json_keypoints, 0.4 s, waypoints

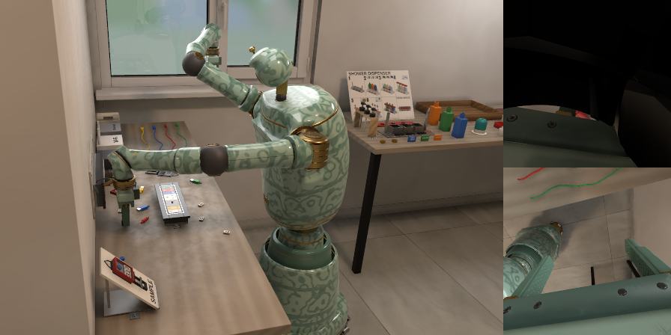R 254 -570 296, 0 0 -100, 0 -100 0, 110. L 679 113 18, 1 0 -100, 4 -100 0, 23. Base. Camera 714 1463 789, -29 -87 -40, -95 29 5
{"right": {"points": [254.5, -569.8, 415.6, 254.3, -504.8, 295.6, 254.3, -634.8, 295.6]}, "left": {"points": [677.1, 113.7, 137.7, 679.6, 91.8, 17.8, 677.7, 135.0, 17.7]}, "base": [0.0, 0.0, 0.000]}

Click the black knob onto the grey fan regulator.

{"right": {"points": [254.3, -569.8, 415.6, 254.2, -504.8, 295.6, 254.2, -634.8, 295.6]}, "left": {"points": [676.6, 113.8, 149.0, 678.6, 96.8, 29.0, 677.3, 130.1, 28.9]}}
